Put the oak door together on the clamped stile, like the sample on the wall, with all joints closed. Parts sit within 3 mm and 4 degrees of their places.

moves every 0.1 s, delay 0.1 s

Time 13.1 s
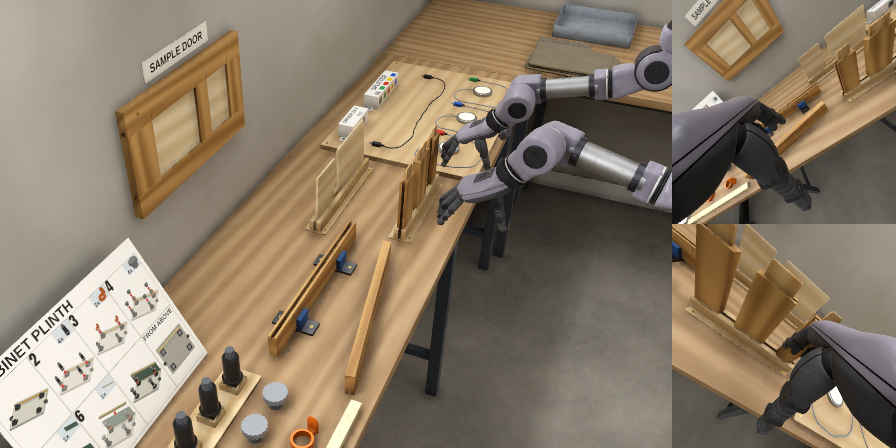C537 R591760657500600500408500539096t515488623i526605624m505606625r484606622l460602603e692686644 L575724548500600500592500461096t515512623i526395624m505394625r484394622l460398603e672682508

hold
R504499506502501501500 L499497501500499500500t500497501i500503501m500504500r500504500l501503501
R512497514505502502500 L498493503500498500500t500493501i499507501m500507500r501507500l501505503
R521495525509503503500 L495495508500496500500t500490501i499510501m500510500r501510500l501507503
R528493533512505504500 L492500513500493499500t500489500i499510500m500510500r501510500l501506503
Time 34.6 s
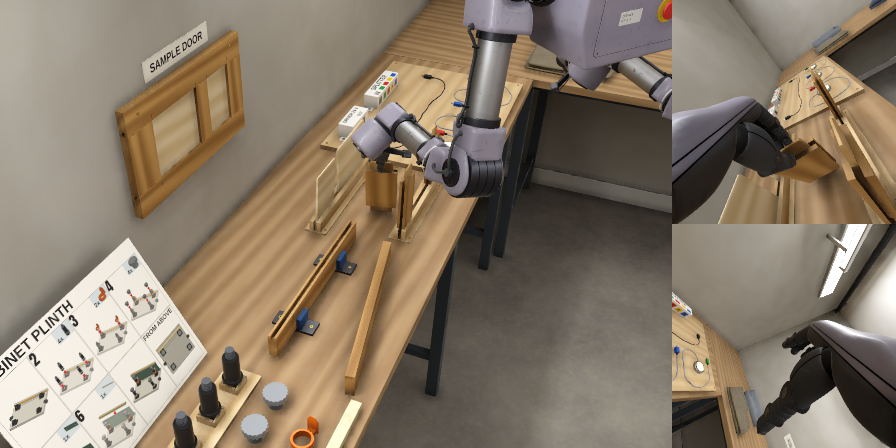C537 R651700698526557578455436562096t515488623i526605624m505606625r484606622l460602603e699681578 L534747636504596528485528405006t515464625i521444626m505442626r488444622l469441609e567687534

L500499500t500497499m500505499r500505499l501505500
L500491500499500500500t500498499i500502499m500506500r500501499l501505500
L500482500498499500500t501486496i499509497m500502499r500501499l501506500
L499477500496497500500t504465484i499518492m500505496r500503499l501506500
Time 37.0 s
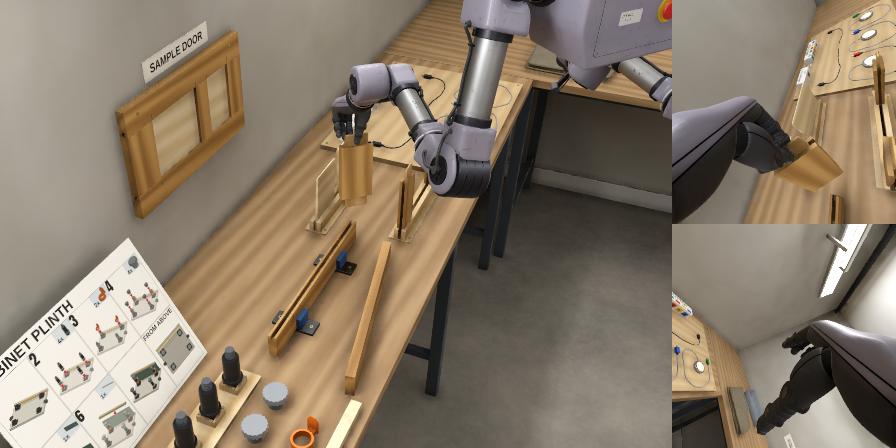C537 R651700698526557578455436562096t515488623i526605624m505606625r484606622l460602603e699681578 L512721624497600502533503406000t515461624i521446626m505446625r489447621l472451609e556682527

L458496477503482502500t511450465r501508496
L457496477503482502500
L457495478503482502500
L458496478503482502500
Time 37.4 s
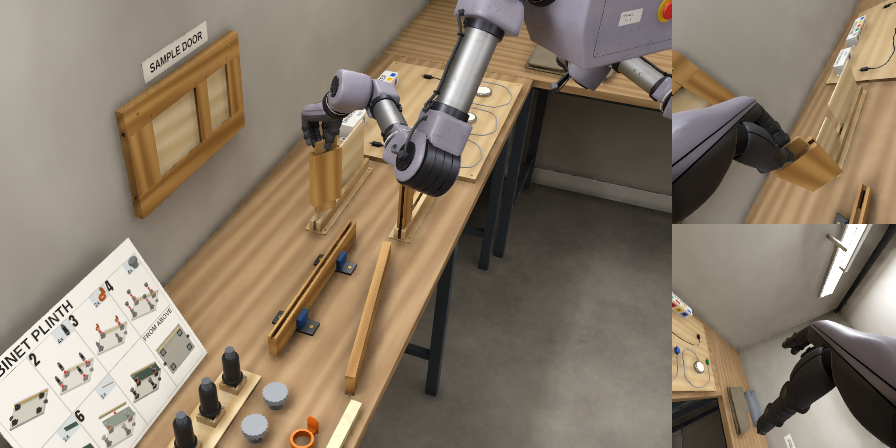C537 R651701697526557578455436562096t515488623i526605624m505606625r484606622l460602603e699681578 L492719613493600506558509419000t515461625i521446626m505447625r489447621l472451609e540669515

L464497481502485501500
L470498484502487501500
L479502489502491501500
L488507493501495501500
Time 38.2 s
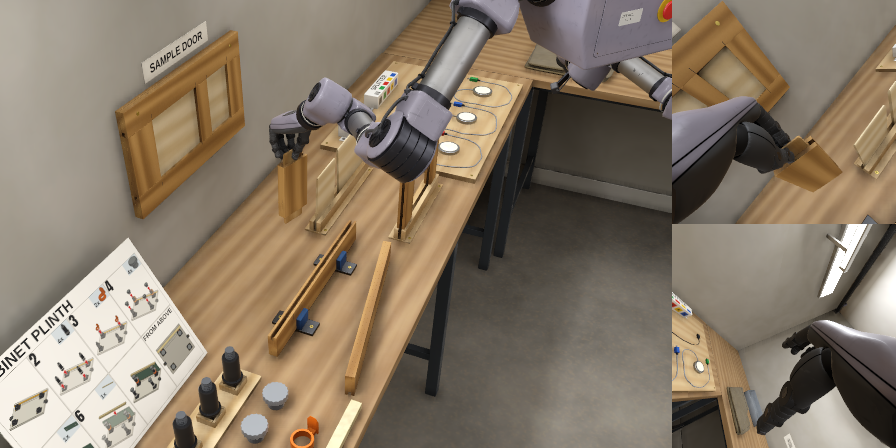C537 R651700698526557578455436562096t515488623i526605624m505606625r484606622l460602603e699681578 L480721607491599507571512431000t515461625i521446626m505447625r489447621l472451609e531661511

L500500500 B500500501
B496503508
B489510523
B480517541
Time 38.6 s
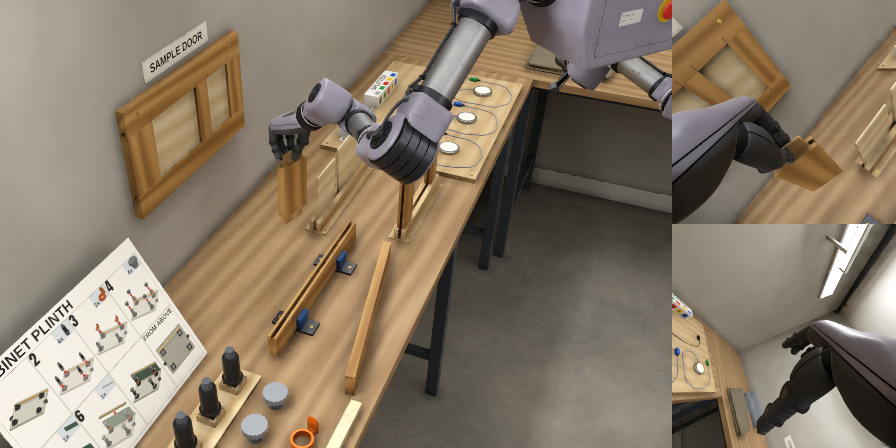C537 R647700696524557579454436561096t515488623i526605624m505606625r484606622l460602603e698681578 L479721602491599507573512432000t515461625i521446627m505447625r489447621l472451609e533661507

B472523557
B468526566
B466527569
B467527567
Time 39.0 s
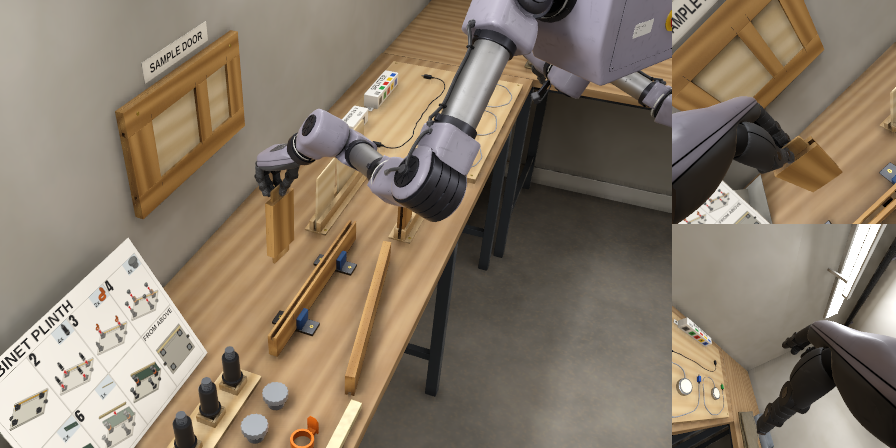C537 R622700681510557582444436552096t515488623i526605624m505606625r484606622l460602603e694681574 L474721558490599505584512446000t515461625i521446627m505447625r489447621l472451609e544661474

B471524558
B478518546
B487511529
hold
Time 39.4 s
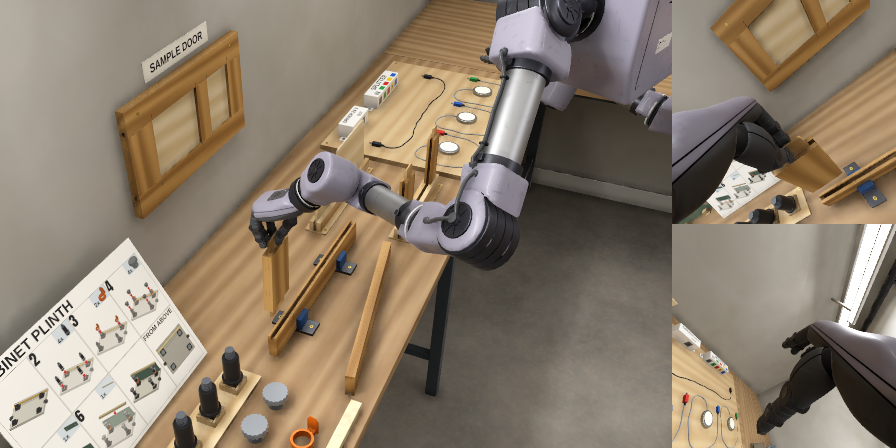C537 R606701667499557582437436544096t515488623i526605624m505606625r484606622l460602603e691681570 L476721524489599504590512458000t515461625i521446626m505447625r489448621l472451609e556661451

hold
hold
hold
hold
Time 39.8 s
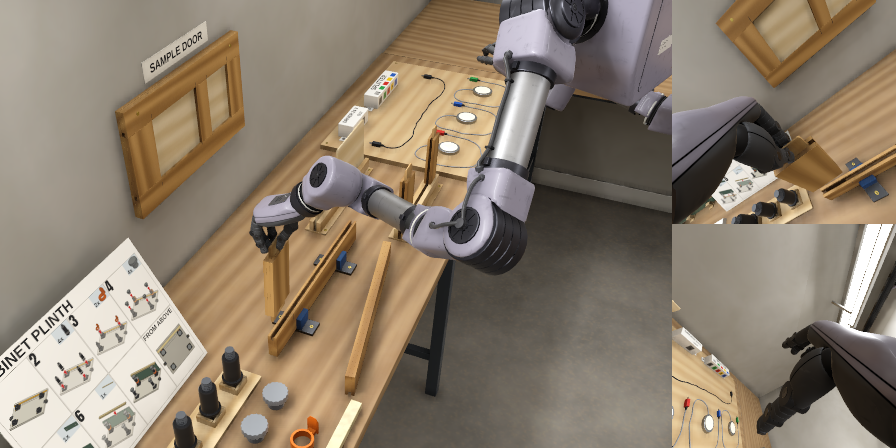C537 R606700667498557582437436543096t515488623i526605624m505606625r484606622l460602603e691681571 L476721525489599504590512459000t515461625i521446626m505447625r489447621l472451609e556661452

hold
L500506500500502499500
L501514499500504499500
L501518499501505499500
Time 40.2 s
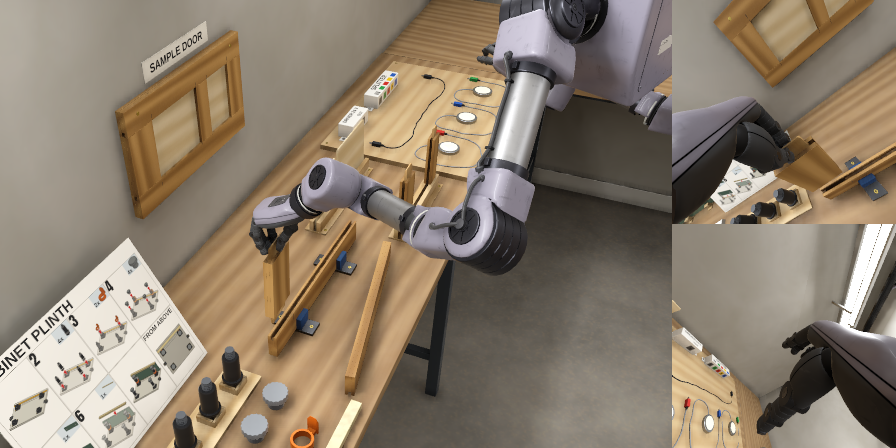C537 R606700667498557582437436543096t515488623i526605624m505606625r484606622l460602603e691681571 L476724524490599504589511456000t515461625i521446627m505447625r489447621l472451609e557663452

L501517499501504499500
L500514500
L500511500
L500506500
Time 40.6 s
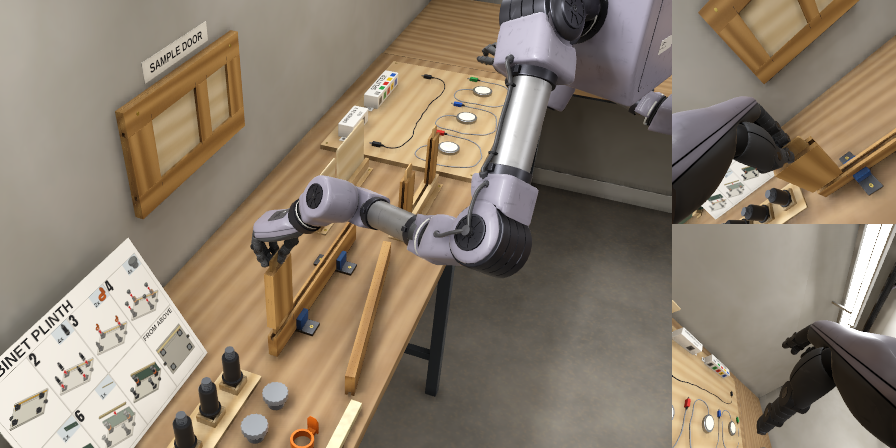C537 R606700667498557582437436543096t515488623i526605624m505606625r484606622l460602603e691681571 L476730524491599505588510453000t515461625i521446627m505447625r489447621l472451609e560666455

hold
hold
hold
L501505500
L501510499
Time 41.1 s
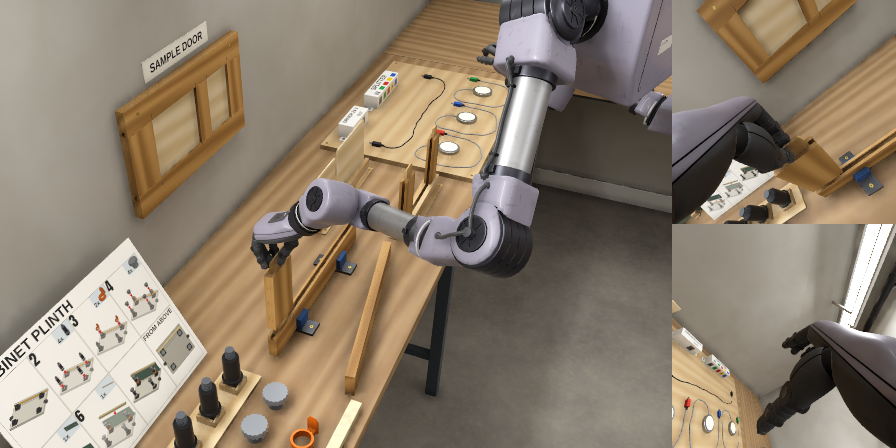C537 R605700667498557582437436543096t515488623i526605624m505606625r484606622l460602603e691681571 L476730524491599505588511453000t515461625i521446627m505447624r489448621l472451609e560667456

L502514499
L503517498500500499500i497534480m500512494
L503515498t509449464i497533482m500513493r500505498
hold
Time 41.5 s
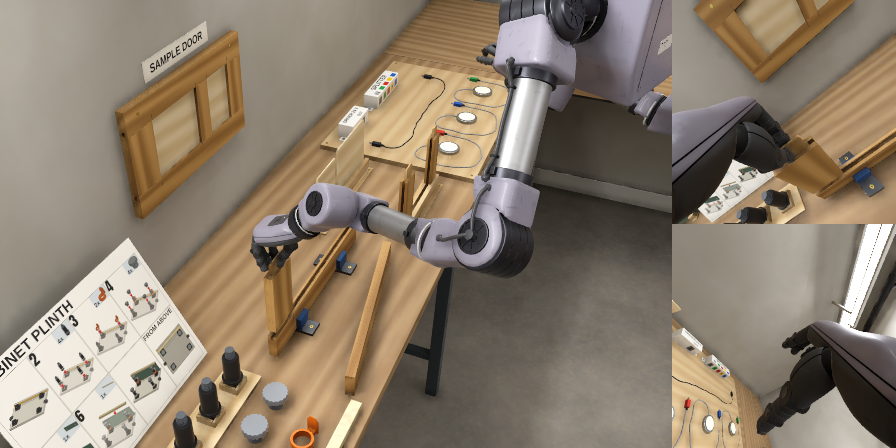C537 R605701667498557582437436543096t515488623i526605624m505606625r484606622l460602603e691681571 L475732525490599506587511452000t514460624i521446627m505446624r489447621l472451609e561669457

hold
hold
L503507498t507460477i498527487m500511495r500505498
L503504498500500499500t502485495i499510497m500504499r500502499
L502502499500500500500t500501500i500501500m500501500r500500499
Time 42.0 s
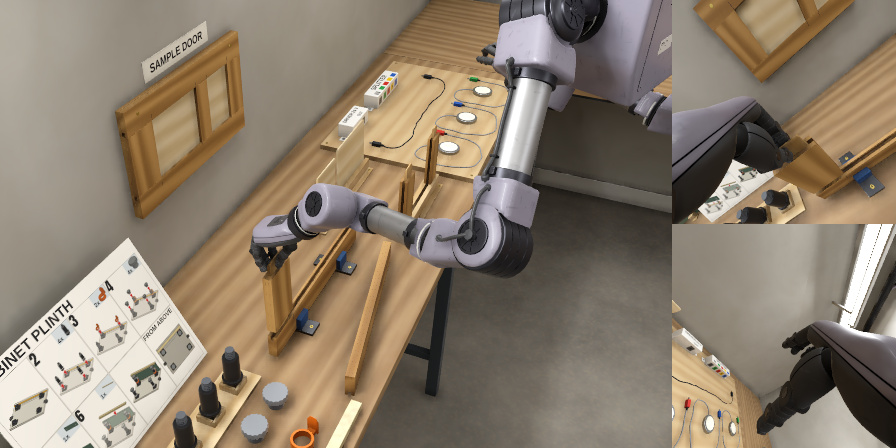C537 R605701667498557582437436543096t515488623i526605624m505606625r484606622l460602603e691681571 L476732525490599506587511452000t514460624i521444627m505445625r489446621l472451609e561668457

L501501499i500499500m500500499r500499500l500499500
L501500500t500500499m500499499l500498500
Lt500499499i500499500r500499500
L500500501499500499500t500501499i501493501m500497500r500497500l499496500
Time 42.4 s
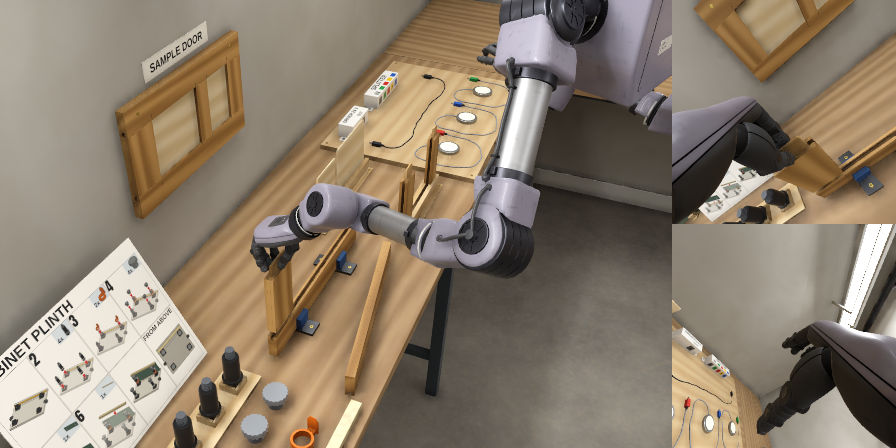C537 R606700667498557582437436543096t515488623i526605624m505606625r484606622l460602603e691681571 L476732524490599506587511453004t514464624i521445627m505444624r489445621l471450609e561668457

L500500503499500497500t500504499i501490499m500493500r499493500l499495500
L500499504498499496500t501508500i501488497m500490501r499490500l497487500
L500499504497499495500t501509500i501487498m500489501r499489500l498489500
L501500505497499494500t501509500i501492499m500489500r499489500l498489500
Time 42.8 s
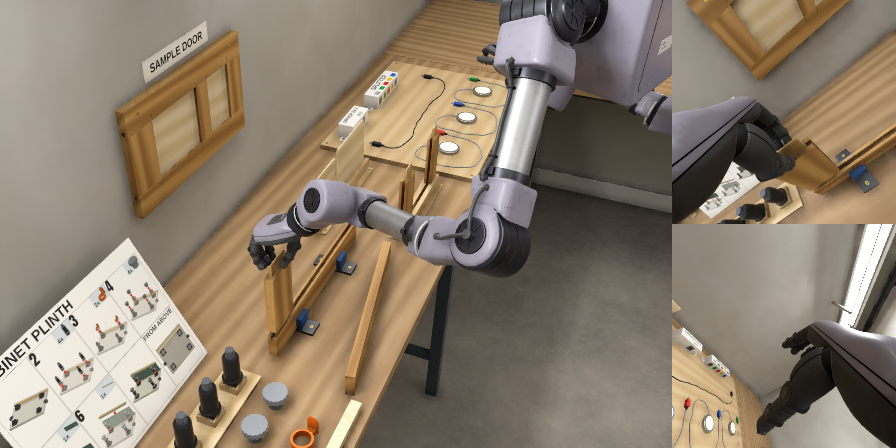C537 R606700667498557582437436543096t515488623i526605624m505606625r484606622l460602603e691681571 L476732525496600503588505453022t514471624i522433625m505434625r488435621l469439609e560669459

L501502505497499494500t501509500i501493500m500489500r499489500l497488500
L501510504497499496500t500508500m500492500l498490500
L500520502498500497500m500496500r500497500l498493500
L500531501m500499500
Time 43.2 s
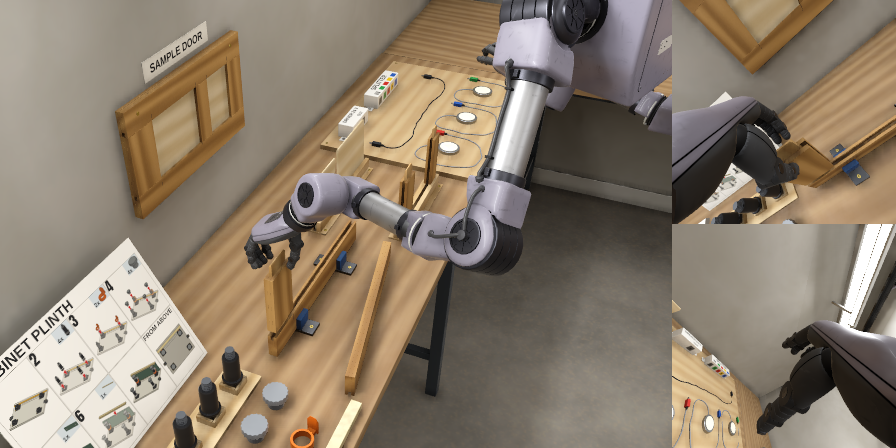C537 R606700667498557582437436543096t515488623i526605624m505606625r484606622l460602603e691681571 L477736527502600499589498454041t515480624i523426625m505423625r487424621l466426610e560674464

L500535500m500502500r500501500
L501533500m500503500
L500524500m500502500
L500512500
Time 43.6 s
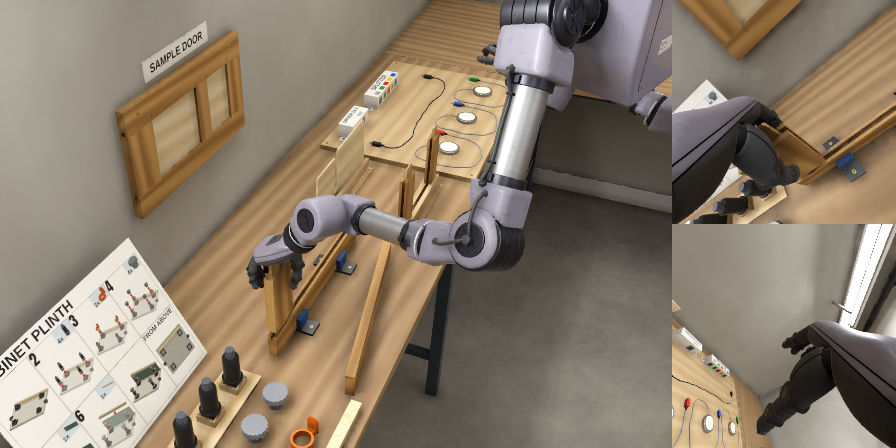C537 R606700667498557582437436543096t515488623i526605624m505606625r484606622l460602603e691681571 L477749527503600499589497454040t515481624i523426625m505425625r487425621l466425610e563679472

L500504500
hold
hold
Lt500499500i500501500m500502500r500501500l500501500
Lt500496500i500504500m500505500r500505500l501504500
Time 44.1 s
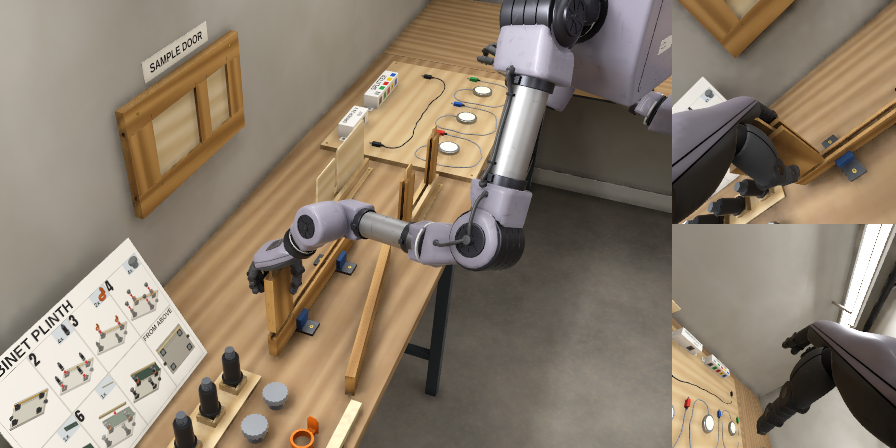C537 R606700667498557582437436543096t515488623i526605624m505606625r484606622l460602603e691681571 L477750527502600499589497454040t515481624i523426625m505426625r487425621l466425610e563680473

Lt500492500i499508500m500508500r501508500l502508500
Lt500490500i499510500m500510500r501510500l502510500
Lt500490500i499510500r501510500l501505500
Lt500493500i500504500m500505500r500504500l501505500
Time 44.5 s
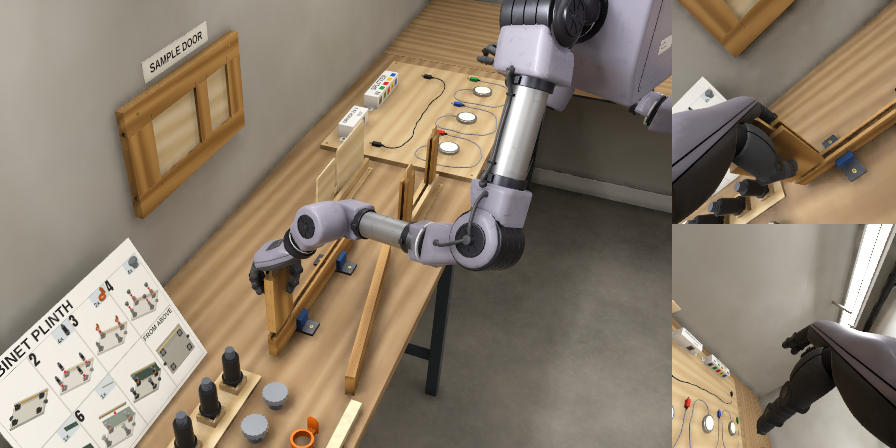C537 R606700667498557582437436543096t515488623i526605624m505606625r484606622l460602603e691681571 L477750527502600499589497454020t515471624i522437625m505436625r488436621l468435610e563680473

Lt500502500m500501500r500504500l501504500
Lt502483494i499510497m500504498r500504500l501505500
Lt505465483i498520492m500510496
Lt507453471i498527487m500514493r501507498
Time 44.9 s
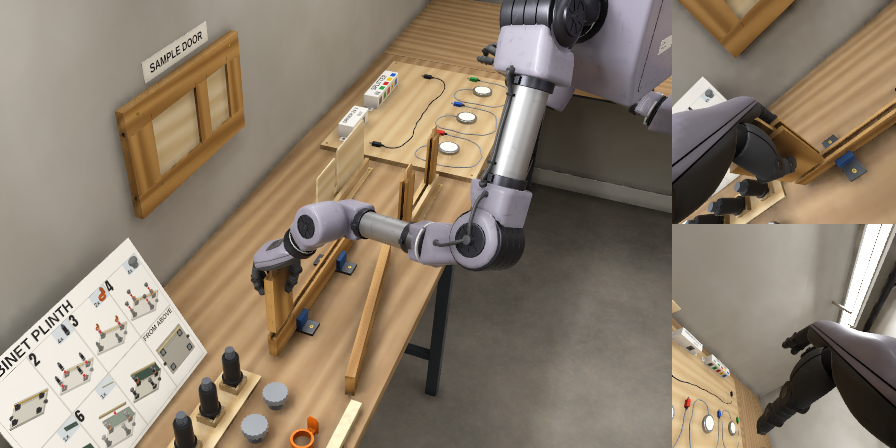C537 R606700667498557582437436543096t515488623i526605624m505606625r484606622l460602603e691681571 L477750527502600499589497454015t515468623i522438625m505439625r488440622l469440610e563680473

Lt507455473r501508497
Lt507455473i498528486m500515493l501502500
Lt507458475i498527487m500514494
Lt506462480i498524490m500512495
Lt505466484i498521492m500511496r500506498l500503499
